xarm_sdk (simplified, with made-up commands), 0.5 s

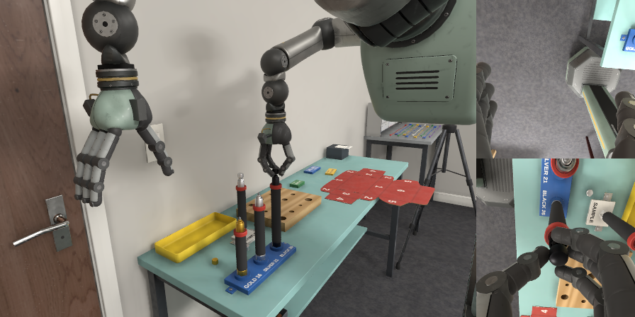R 435 -79 244, 0 -1 -100, 98 17 0, 17, tips 0 -15 145, 23 5 144, 0 20 148, -23 5 144. L 407 420 367, 0 0 -100, 0 -100 0, 126, tips 0 76 145, 23 -74 147, 0 -74 147, -23 -74 147. Base. Camera -41 688 524, 61 -75 -26, -78 -62 -4
right.set_servo_cartesian([434.9, -79.1, 243.8, -179.9, 0.3, 100.0])
right.set_gripper_position(114)
right.move_thumb(0.0, -14.9, 144.6)
right.move_index(23.0, 5.1, 143.6)
right.move_middle(0.0, 19.7, 147.8)
right.move_ring(-23.0, 4.8, 143.6)
left.set_servo_cartesian([406.7, 420.0, 367.0, -179.9, -0.3, 0.0])
left.set_gripper_position(850)
left.move_thumb(0.0, 75.7, 144.9)
left.move_index(23.0, -74.1, 146.5)
left.move_middle(0.0, -74.1, 146.5)
left.move_ring(-23.0, -74.1, 146.5)
base.move(0.0, 0.0, 0.0)

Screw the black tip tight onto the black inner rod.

right.set_servo_cartesian([438.6, -78.9, 243.7, -179.7, 0.3, 150.8])
right.set_gripper_position(233)
right.move_thumb(0.0, -25.3, 144.9)
right.move_index(23.0, 20.6, 146.2)
right.move_middle(0.0, 26.9, 146.8)
right.move_ring(-23.0, 20.6, 145.6)
left.set_servo_cartesian([406.8, 420.2, 367.0, -179.8, -0.3, 0.0])
base.move(0.0, -0.1, 0.0)
